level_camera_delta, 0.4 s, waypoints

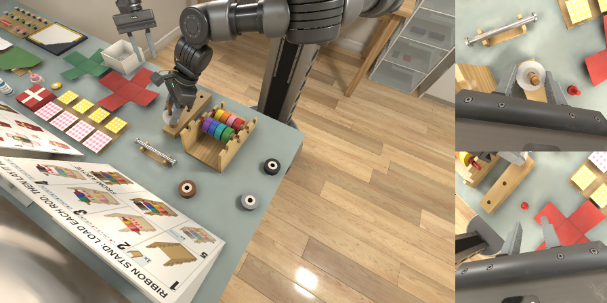R -242 455 643, 19 89 -41, -91 0 -42, 34. L -158 536 471, -41 89 -19, -42 0 91, 47. Camera 1437, 3 84 53, 100 -3 0

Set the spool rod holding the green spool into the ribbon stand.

R500500500500500500500 L500523500500501499492
